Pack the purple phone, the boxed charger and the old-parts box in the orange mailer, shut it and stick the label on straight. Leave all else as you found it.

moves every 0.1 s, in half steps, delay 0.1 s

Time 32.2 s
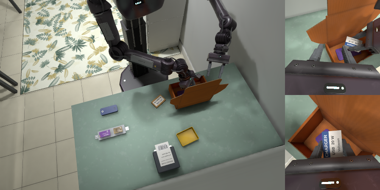C564 R558747378543587475450500414051e449692419 L585723389481560422403501525054e587677517

R496560500
R498546500
R498530502
R496516502
R498508502500500500514
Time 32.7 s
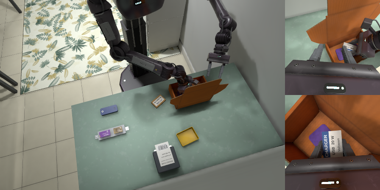C564 R558760378543587475450500414051e450691418 L585723389481560422403501525054e587677517

R498502502
hold
hold
hold
hold
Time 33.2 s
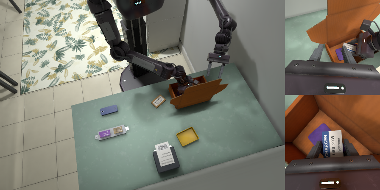C564 R558761378543587475450500414065e451691418 L585723389481560422403501525054e587677517

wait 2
R496488502
R496476502e500502504
R494460500e496504506
R490444502
R474436501498502500500
